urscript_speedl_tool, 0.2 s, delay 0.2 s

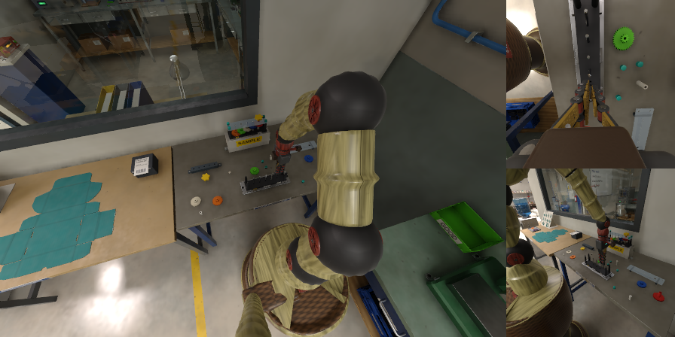R 138 784 490, 0 100 -1, -27 1 96, 4. Base. Camera 891, 0 84 54, 100 0 0

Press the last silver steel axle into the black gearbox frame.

speedl(in_tool([0.002, 0.000, 0.022, 0.00, 0.00, 0.00]), a=5)
rq_move(255)
set_base([0.000, 0.000, 0.00])
